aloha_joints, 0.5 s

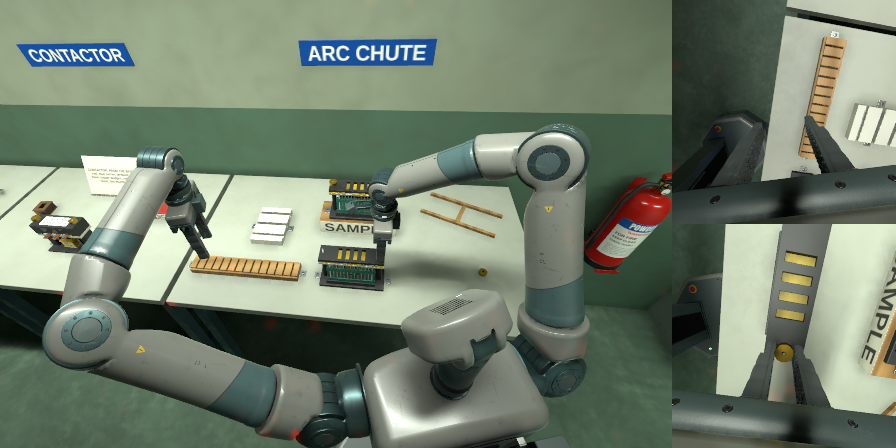R joints 154 1 -136 108 -23 55 161, 466 9 148, 0 0 -100, 96 -28 0, 24. L joints -17 128 34 89 126 -101 -70, 498 483 278, 0 0 -100, 100 0 0, 60. Torso joints 565. Base. Camera -109 203 923, 68 -8 -73, -18 -98 -6
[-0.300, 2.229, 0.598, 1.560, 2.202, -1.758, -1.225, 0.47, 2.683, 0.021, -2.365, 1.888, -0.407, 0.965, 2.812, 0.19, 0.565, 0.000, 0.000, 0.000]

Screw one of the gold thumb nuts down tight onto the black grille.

[-0.301, 2.230, 0.598, 1.561, 2.202, -1.758, -1.225, 0.47, 2.681, 0.022, -2.362, 1.882, -0.408, 0.973, 2.805, 0.28, 0.566, 0.000, 0.000, 0.000]
